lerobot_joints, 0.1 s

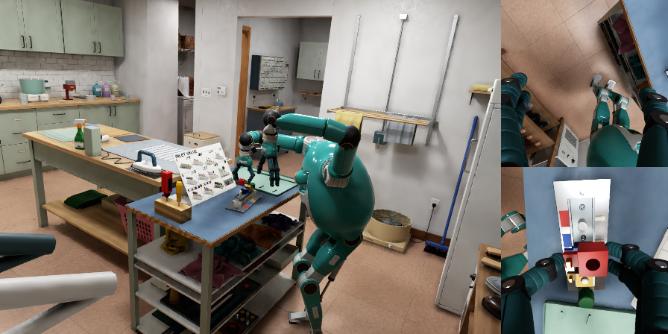R joints 105 43 -64 98 93 -99 102, 469 -38 967, 0 0 -100, 92 -40 0, 45, tips 0 -31 145, 12 31 147, -12 31 147. L joints 21 136 7 91 -45 94 -58, 398 426 1157, 0 0 -100, 35 -94 0, 126, tips 0 75 145, 12 -74 147, -12 -74 147. Torso joints 429. Base. Camera 553 1732 1597, -6 -95 -29, -100 4 7
{"right_j1.pos": 105.4, "right_j2.pos": 43.1, "right_j3.pos": -63.6, "right_j4.pos": 98.3, "right_j5.pos": 93.5, "right_j6.pos": -99.3, "right_j7.pos": 102.0, "right_grip.pos": 36, "right_thumb_x.pos": 0.0, "right_thumb_y.pos": -31.2, "right_thumb_z.pos": 145.3, "right_index_x.pos": 11.5, "right_index_y.pos": 30.9, "right_index_z.pos": 146.6, "right_middle_x.pos": -11.5, "right_middle_y.pos": 30.7, "right_middle_z.pos": 146.6, "left_j1.pos": 21.0, "left_j2.pos": 135.8, "left_j3.pos": 7.0, "left_j4.pos": 90.7, "left_j5.pos": -44.9, "left_j6.pos": 94.1, "left_j7.pos": -58.1, "left_grip.pos": 100, "left_thumb_x.pos": 0.0, "left_thumb_y.pos": 75.1, "left_thumb_z.pos": 145.4, "left_index_x.pos": 11.5, "left_index_y.pos": -74.1, "left_index_z.pos": 146.5, "left_middle_x.pos": -11.5, "left_middle_y.pos": -74.1, "left_middle_z.pos": 146.5, "t1.pos": 428.9, "forward.pos": 0.0, "left.pos": 0.0, "turn_left.pos": 0.0}

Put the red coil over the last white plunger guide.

{"right_j1.pos": 106.5, "right_j2.pos": 38.8, "right_j3.pos": -64.5, "right_j4.pos": 94.9, "right_j5.pos": 92.5, "right_j6.pos": -98.8, "right_j7.pos": 103.4, "right_grip.pos": 24, "right_thumb_x.pos": 0.0, "right_thumb_y.pos": -17.8, "right_thumb_z.pos": 142.4, "right_index_x.pos": 11.5, "right_index_y.pos": 20.1, "right_index_z.pos": 144.6, "right_middle_x.pos": -11.5, "right_middle_y.pos": 19.9, "right_middle_z.pos": 144.6, "left_j1.pos": 20.9, "left_j2.pos": 135.8, "left_j3.pos": 7.1, "left_j4.pos": 90.8, "left_j5.pos": -44.9, "left_j6.pos": 94.1, "left_j7.pos": -58.1, "left_grip.pos": 100, "left_thumb_x.pos": 0.0, "left_thumb_y.pos": 75.1, "left_thumb_z.pos": 145.4, "left_index_x.pos": 11.5, "left_index_y.pos": -74.1, "left_index_z.pos": 146.5, "left_middle_x.pos": -11.5, "left_middle_y.pos": -74.1, "left_middle_z.pos": 146.5, "t1.pos": 428.7, "forward.pos": 0.0, "left.pos": 0.0, "turn_left.pos": 0.0}
